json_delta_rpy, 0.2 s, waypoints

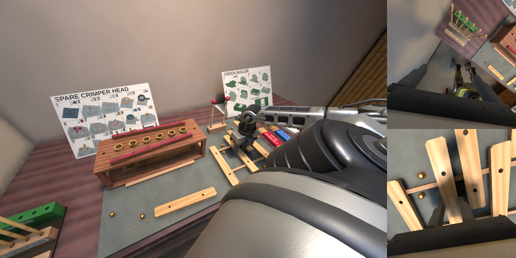R 226 -508 41, -1 0 -100, -41 -91 0, 33. L 371 291 454, 0 0 -100, 0 -100 0, 110. Base. Head -46 40. Camera 99 -61 521, 53 -55 -64, -72 -70 0

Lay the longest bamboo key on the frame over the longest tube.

{"right": {"position": {"x": 3.4, "y": 7.9, "z": 27.6}, "grip": 0.00}, "left": {"position": {"x": -0.1, "y": 0.1, "z": 0.0}}, "base": {"forward": -0.2, "left": -0.1, "turn_left": 0.0}, "head": {"pan": 0.1, "tilt": 0.0}}
